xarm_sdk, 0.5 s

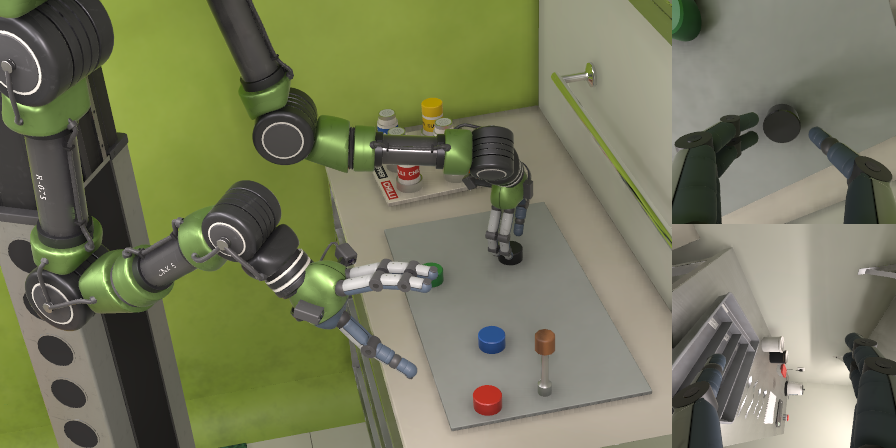R 532 -257 405, 98 -6 -20, 20 -2 98, 126, tips 0 -75 146, 12 74 147, -12 74 147. L 516 410 48, 0 0 -100, 21 98 0, 55, tips 0 36 145, 12 -35 146, -12 -36 146. Base. Camera 836 -1209 1246, -31 76 -57, 95 31 -10
right.set_servo_cartesian([531.5, -257.3, 404.5, 101.8, -0.2, 86.2])
right.set_gripper_position(850)
right.move_thumb(0.0, -74.9, 145.6)
right.move_index(11.5, 73.7, 146.7)
right.move_middle(-11.5, 73.7, 146.7)
left.set_servo_cartesian([515.9, 409.7, 48.1, -180.0, 0.1, 167.7])
left.set_gripper_position(369)
left.move_thumb(0.0, 36.2, 145.4)
left.move_index(11.5, -35.5, 146.2)
left.move_middle(-11.5, -35.7, 146.4)
base.move(0.0, 0.0, 0.0)

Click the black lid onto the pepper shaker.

right.set_servo_cartesian([531.7, -257.5, 404.5, 101.7, -0.2, 86.2])
right.move_index(11.5, 73.6, 146.8)
right.move_middle(-11.5, 73.6, 146.8)
left.set_servo_cartesian([515.8, 409.5, 29.3, -180.1, 0.1, 167.7])
left.set_gripper_position(251)
left.move_thumb(0.0, 26.5, 145.5)
left.move_index(11.5, -27.3, 146.2)
left.move_middle(-11.5, -26.4, 146.4)
base.move(0.1, 0.2, 0.0)
